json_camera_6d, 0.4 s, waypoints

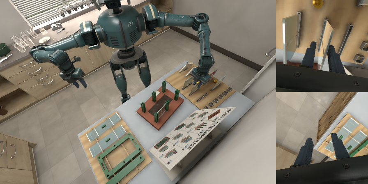R -341 -39 760, 14 58 81, 99 -1 -17, 40. L 413 -51 888, 13 57 81, 56 63 -53, 26. Base. Camera 1641, -13 -57 -81
{"right": {"position": [-0.341, -0.039, 0.760], "rotation": [0.091, -0.817, 0.569, 0.986, -0.006, -0.167], "gripper": 0.040}, "left": {"position": [0.413, -0.051, 0.888], "rotation": [0.816, -0.529, 0.235, 0.563, 0.633, -0.532], "gripper": 0.026}, "base": [0.000, 0.000, 0.000]}

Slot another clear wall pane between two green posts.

{"right": {"position": [-0.340, -0.039, 0.761], "rotation": [0.092, -0.817, 0.569, 0.986, -0.006, -0.167], "gripper": 0.041}, "left": {"position": [0.415, -0.041, 0.901], "rotation": [0.816, -0.525, 0.240, 0.562, 0.628, -0.538], "gripper": 0.000}, "base": [0.000, 0.000, 0.000]}
